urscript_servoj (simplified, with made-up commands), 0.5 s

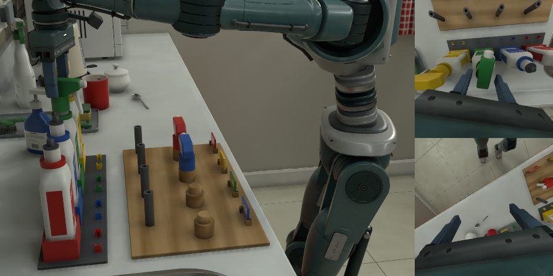R joints 121 50 -95 115 -64 98 -114, 371 -190 317, 0 0 -100, 0 100 0, 110. L joints 98 34 -91 48 -88 97 -166, 608 334 236, 0 0 -100, -1 100 0, 50. Torso joints 492. Base. Camera 166 1354 569, 13 -91 -38, -99 -14 0
right: servoj([2.1040, 0.8739, -1.6587, 2.0145, -1.1227, 1.7128, -1.9835])
right: rq_move(0)
left: servoj([1.7124, 0.5977, -1.5809, 0.8415, -1.5309, 1.6998, -2.8902])
left: rq_move(139)
set_torso([0.492])
set_base([0.000, 0.000, 0.0000])

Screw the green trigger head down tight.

left: servoj([1.7688, 0.5694, -1.5728, 0.7882, -1.5264, 1.7627, -2.1522])
